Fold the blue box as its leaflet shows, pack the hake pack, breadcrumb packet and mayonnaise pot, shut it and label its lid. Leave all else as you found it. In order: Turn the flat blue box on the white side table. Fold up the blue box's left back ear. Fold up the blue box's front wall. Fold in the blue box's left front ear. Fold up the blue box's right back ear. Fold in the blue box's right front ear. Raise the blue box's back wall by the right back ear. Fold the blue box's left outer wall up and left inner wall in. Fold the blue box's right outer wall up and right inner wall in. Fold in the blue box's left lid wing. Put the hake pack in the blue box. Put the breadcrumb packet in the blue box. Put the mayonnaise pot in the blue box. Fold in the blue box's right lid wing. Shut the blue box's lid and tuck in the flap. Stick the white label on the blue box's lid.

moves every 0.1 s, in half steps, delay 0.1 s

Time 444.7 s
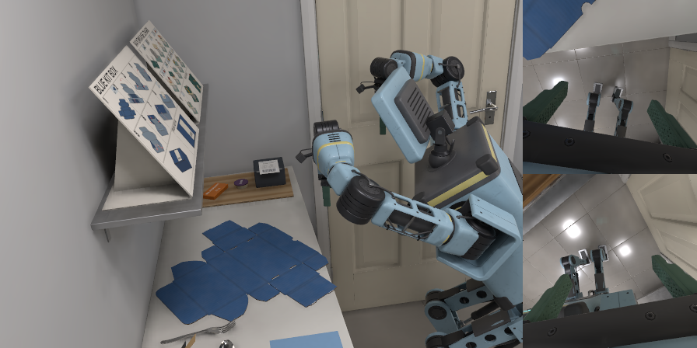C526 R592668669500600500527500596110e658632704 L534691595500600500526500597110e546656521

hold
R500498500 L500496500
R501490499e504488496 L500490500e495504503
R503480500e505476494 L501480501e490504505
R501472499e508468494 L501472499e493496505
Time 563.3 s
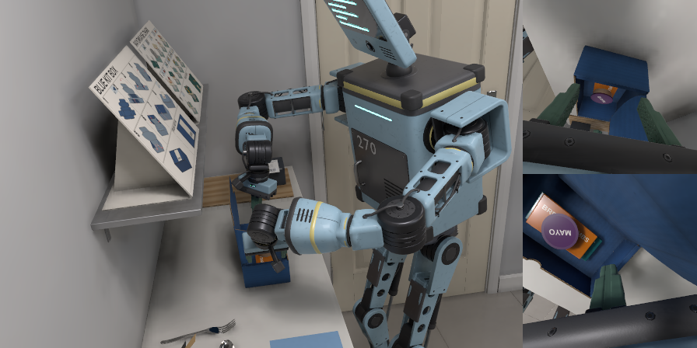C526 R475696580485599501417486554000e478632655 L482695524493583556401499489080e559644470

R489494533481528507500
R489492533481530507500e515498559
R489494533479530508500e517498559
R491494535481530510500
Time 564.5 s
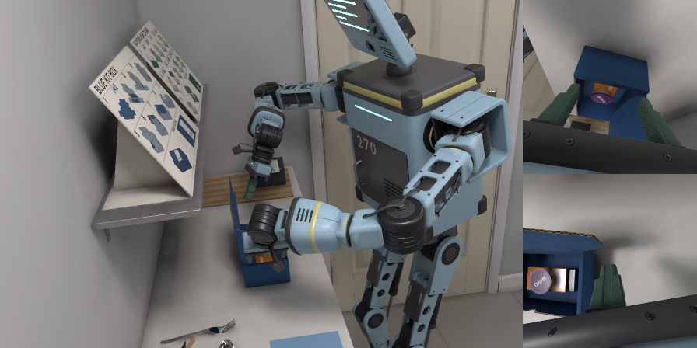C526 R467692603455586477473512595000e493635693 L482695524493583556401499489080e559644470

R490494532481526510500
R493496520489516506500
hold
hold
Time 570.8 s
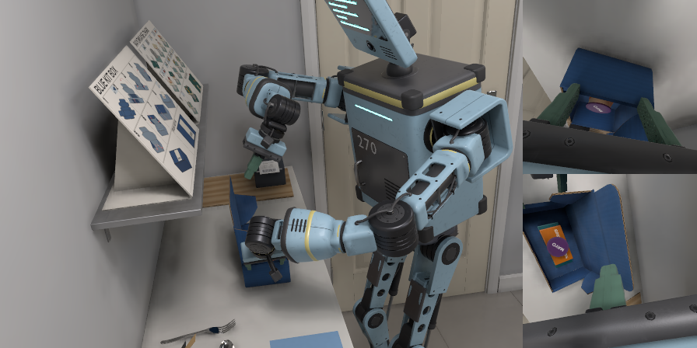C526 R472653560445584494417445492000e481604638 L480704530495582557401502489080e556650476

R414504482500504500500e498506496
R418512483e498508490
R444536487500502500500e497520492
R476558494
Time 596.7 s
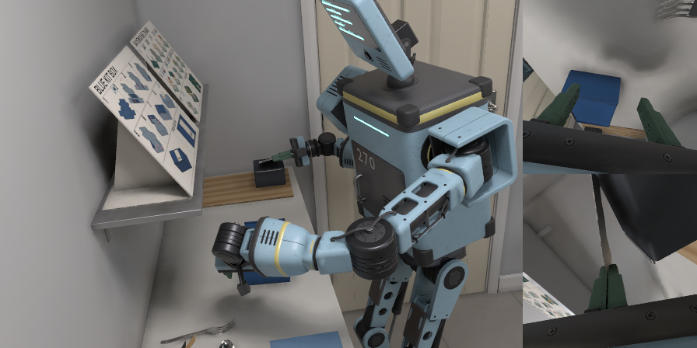C526 R489690677403510479515595472000e605693645 L470695507505583556400500509080e540644452

R500468508507500501500 L512488543499496501460
R499464499514498502500 L521478581496494502460
R501476463513486506500 L527474599495492503460
R503494428509472508500 L527474602495492503460
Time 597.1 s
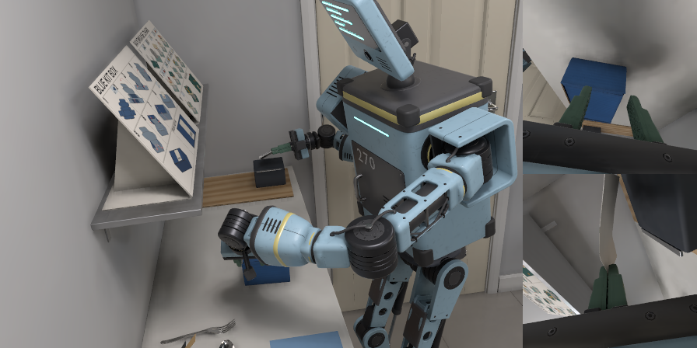C526 R489684675403509476514597480000e606692648 L474691522501584553400498505036e539643453

R504500409507466507500 L527474599497492503464
R502500405507464507500 L525474592497492503500
R503502406507464507500 L517484556
R505504408507464504500 L507494519
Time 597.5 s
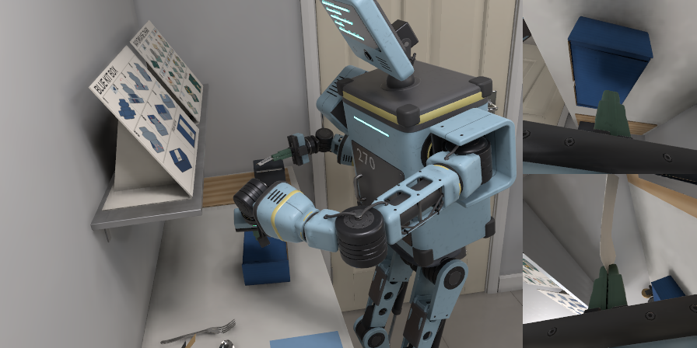C526 R490684655412506452513598489000e605693646 L479686540497586551400496500000e535639457

R505504408509462502500
R505504408509462502500
R505504410507464504500
R504504412506464503500
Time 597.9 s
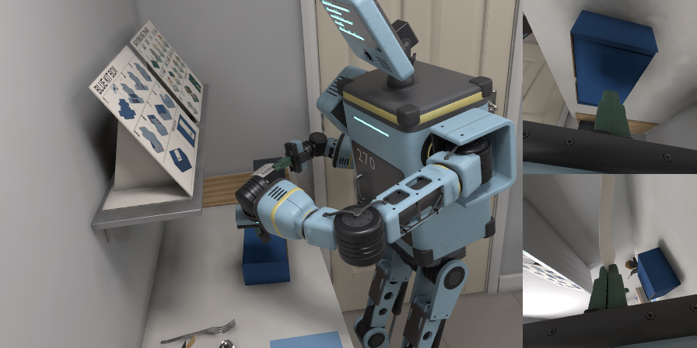C526 R491685635429508430513599498000e602694649 L479686540497586551400496500000e535640457

R505506410507464501500
R504506409507464501500
R504506409507464501500
R505506410506464503500
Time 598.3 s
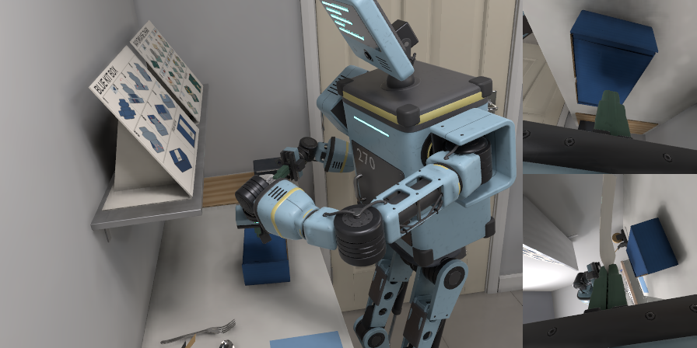C526 R492686617447510416511599505000e596695653 L479686540497586551400497500000e535640457

R504508412506462503500e440518516
R504508412507464501500
R505506410509464502500
R505508410507464504500
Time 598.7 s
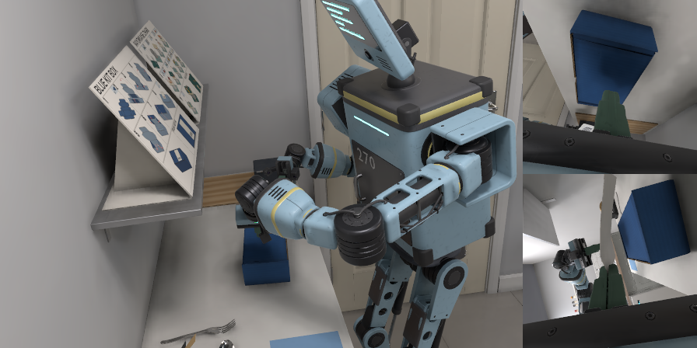C526 R493687595475514404506599513000e580699658 L479686540497586551400497500000e536640457

R502508411506464503500
R502508411507464501500
R502508413507464501500e405516480
R503506419507468501500
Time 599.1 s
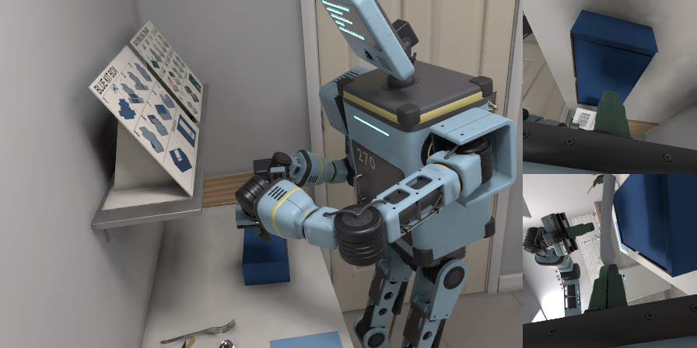C526 R494689578499518402500598518000e565702658 L479686540497586551400497500000e536640457

R502504450504480501500 L500500500
R501500484
hold
hold
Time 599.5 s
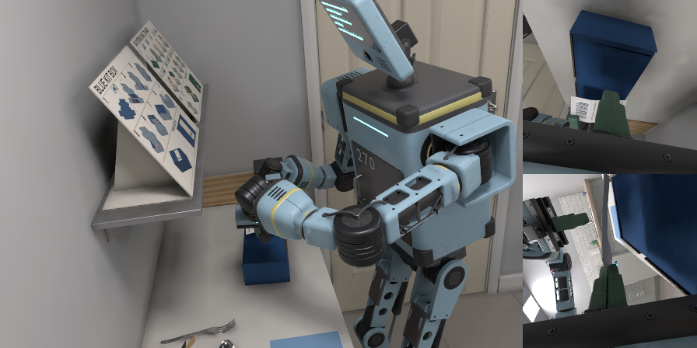C526 R494690569511521403497598521000e553703654 L479686540497586551400496500000e535640457

hold
hold
R499500499
L500498500
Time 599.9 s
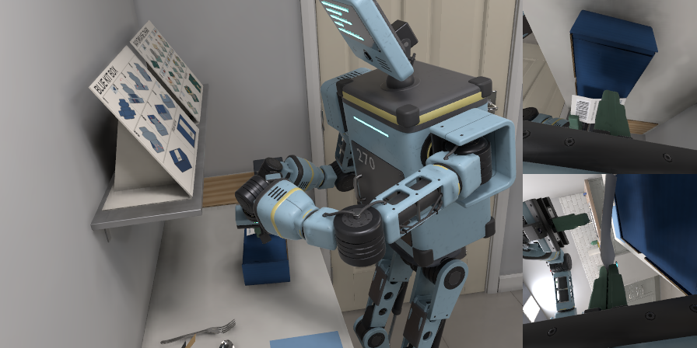C526 R494690569511521403497598521000e553703654 L479686540497586552400497500000e535640457

hold
hold
hold
R496522499492498491500 L488512532
R490542499485496484500 L475524567500498500500
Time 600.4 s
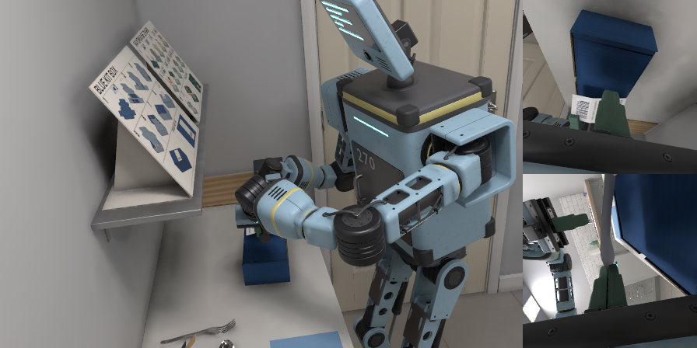C526 R494690569511520403498598520000e554704653 L479686540497586551400496499000e534640459

R492546500487496488500 L472530582
R496536502490498496500 L472528579500498500500
R500528500491500498500 L474528576500498500500
R501520499491502498500 L476530572500498500500
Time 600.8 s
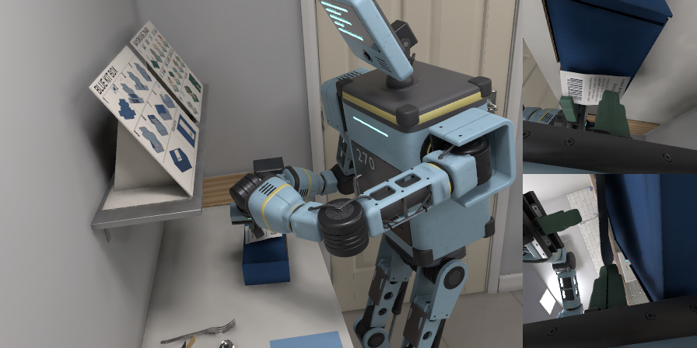C526 R492698569514510402505599511000e555705650 L473692556497586551400497499000e528643471

R500512500 L481536545
R499508501 L488542513
L496538499
L499526499
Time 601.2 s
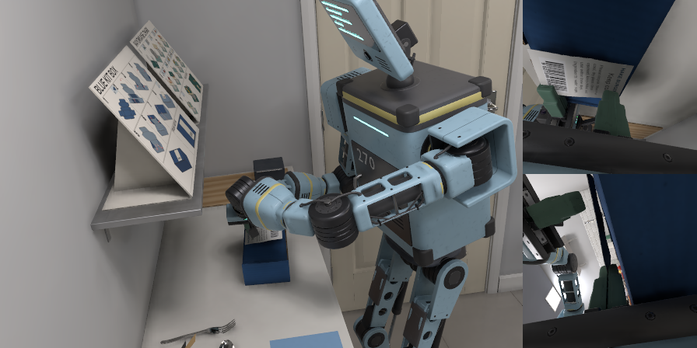C526 R492702569514506401506600507000e557706648 L469701566497586551400498498000e525648483

L499518499
L500514500
L500514500
hold
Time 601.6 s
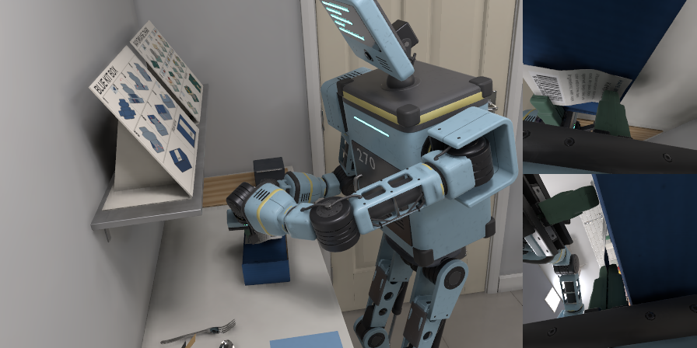C526 R492702568513507401506600507000e557706648 L469703566496585552400497498000e526648483

hold
hold
R500494500499498501512
R500492500
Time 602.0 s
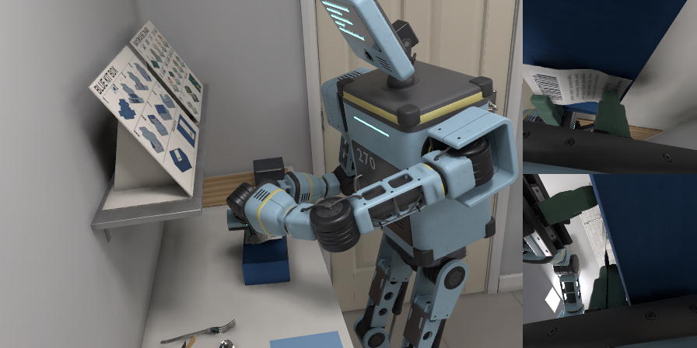C526 R492702568513507401506600508000e557706648 L469703566496585552400497498000e526649483

R500492506
R498494514
R495494536
R492494557501500501500 L499510499
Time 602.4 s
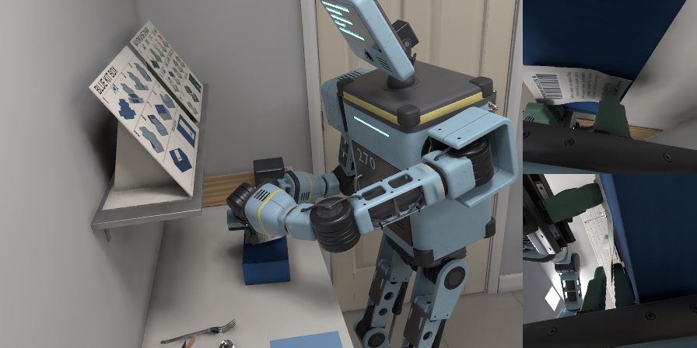C526 R492700569514506401506600507012e556705649 L469703566496585552400497498000e526649483

R488484570506500508500 L501498499
R489468576514500515538 L508486500
R495452560513500512500e493476544 L530484500
R503446538510502504500e495482530 L545494500
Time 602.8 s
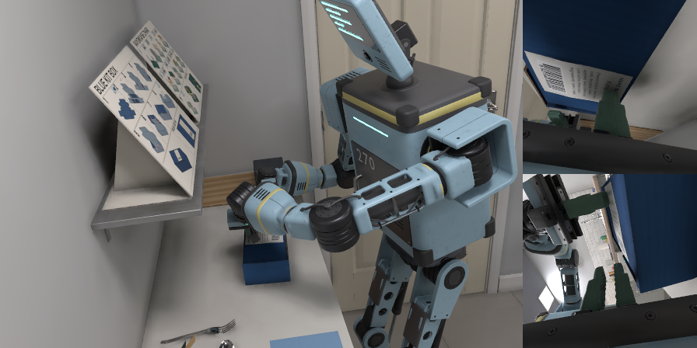C526 R490695586513514402499599514027e556700661 L470701566496586551400497498000e526647481

R504466517 L535516499
L515530498
R497500500500500500500 L503520500
L500510500
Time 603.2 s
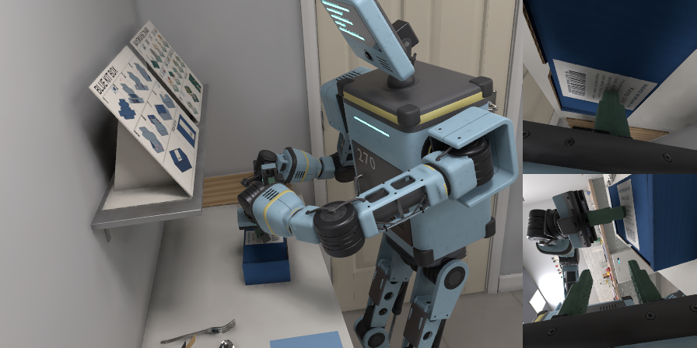C526 R491689589512517402498598517050e555699663 L476703566496585552400497498000e527649478

R500502500 L503498500e497490497
L508484500
L526484501
L540496501
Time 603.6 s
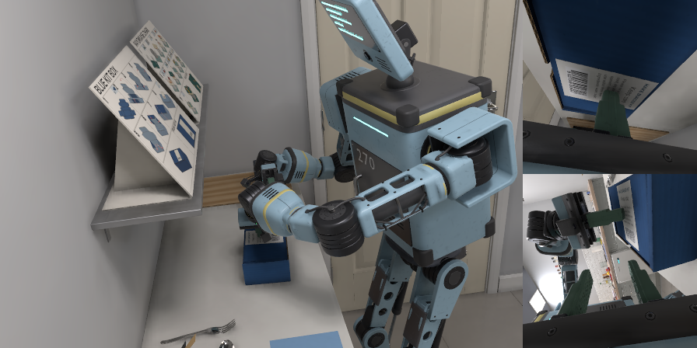C526 R490689589512517402498598517050e555699663 L478701566496586551400497498000e527646476

L533516500
L514526499
L503520500
L500510500
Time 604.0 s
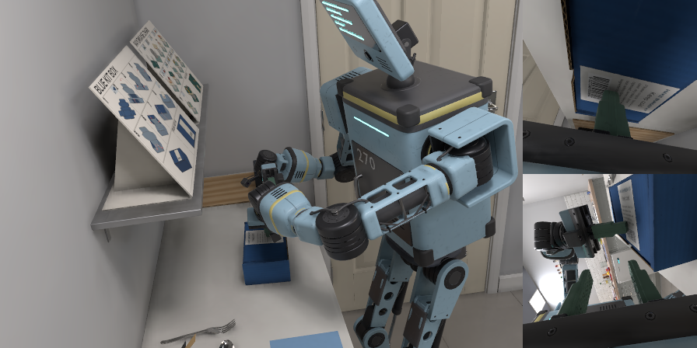C526 R491689589512517402498598517050e555699663 L483703566496586552400497498000e528648474

L503496500
L510484501
L526484501
L541496499
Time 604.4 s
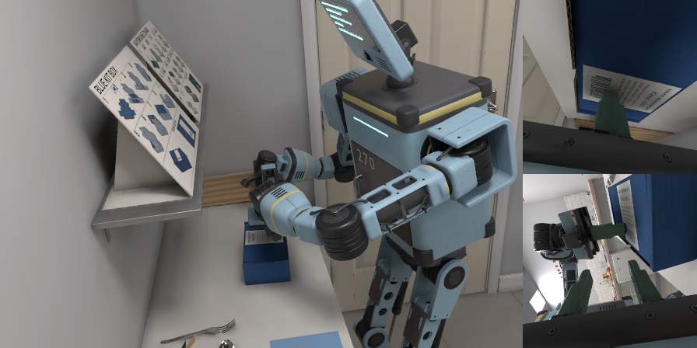C526 R490689589512517402498598517050e555699663 L484702566496586551400497498000e528647473

L533516500
L516526501
L504520501
hold
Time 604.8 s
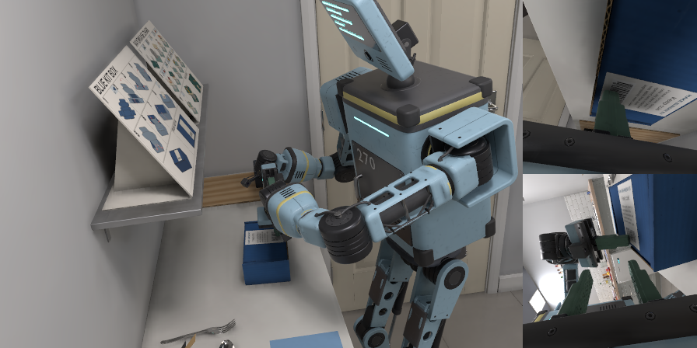C526 R491689589512517402498598517050e555699663 L491704566496586552400497497000e530648470

hold
hold
L500488500
L500464494499500499540
L491446471500500500540
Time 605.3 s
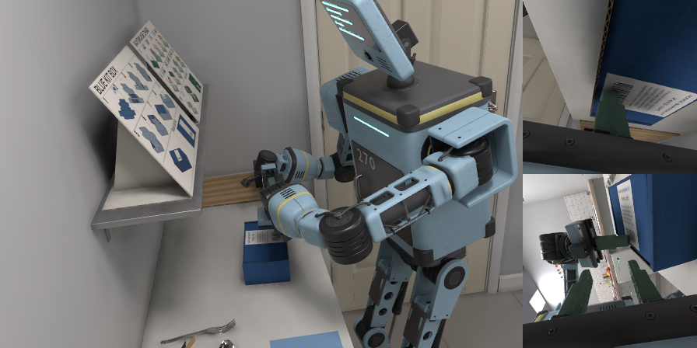C526 R491690589512518402498598517050e555699663 L491702566496586551400497498000e530646470

L484448443500500500540
L481452429500500500540
L479454427500500500540
L481452429500500500540
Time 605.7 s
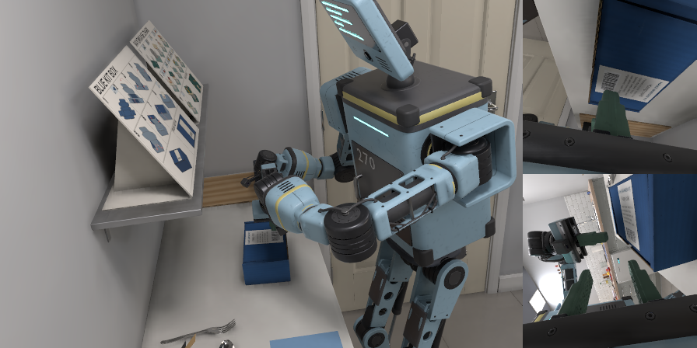C526 R491689589512517402498598517050e555699663 L488692555496586551400497497000e532641463

L481452429500500500537
L481454429
L481458434
L488474460
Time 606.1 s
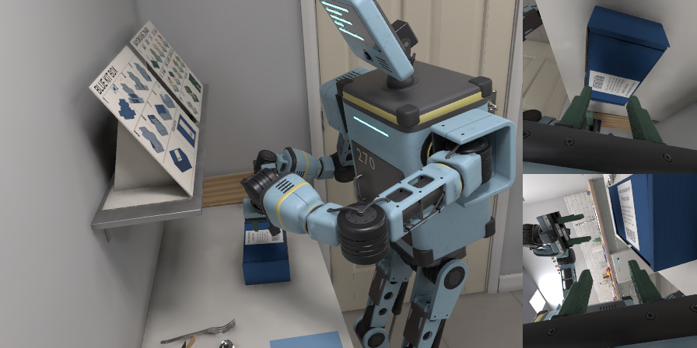C526 R491689589512517402498598517050e555699663 L483680538495586551400496497050e538635452

hold
L500500500
hold
hold
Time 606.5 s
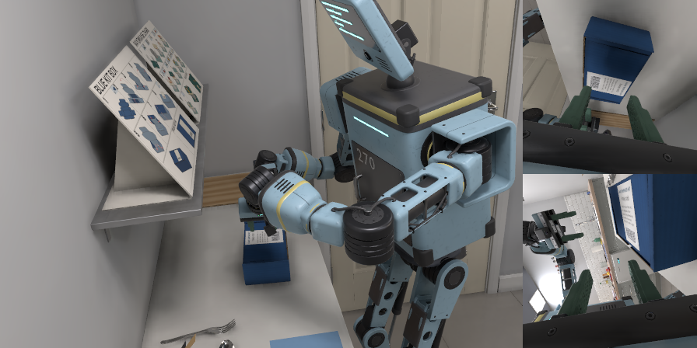C526 R490689589512517402498598517050e555699663 L482678534496586551400497497050e539635451

hold
hold
hold
hold
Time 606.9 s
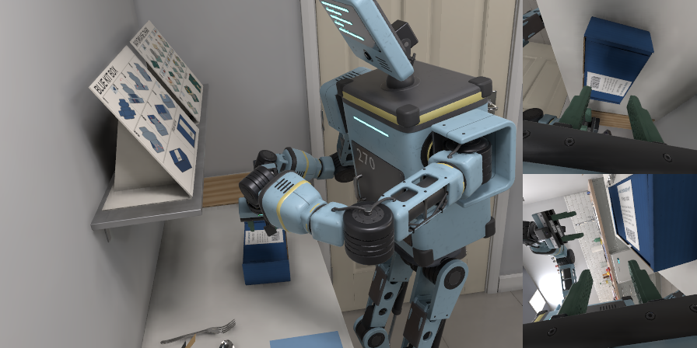C526 R490689589512517402498598517050e555699663 L482678534496586551400497497050e539635451

hold
hold
hold
hold
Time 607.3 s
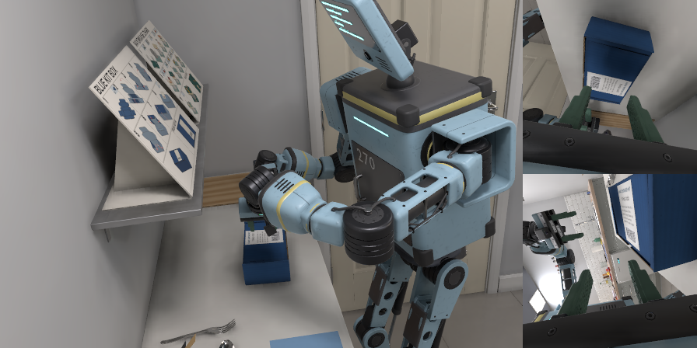C526 R490689589512517402498598517050e555699663 L482678534496586551400497497050e539635451

done
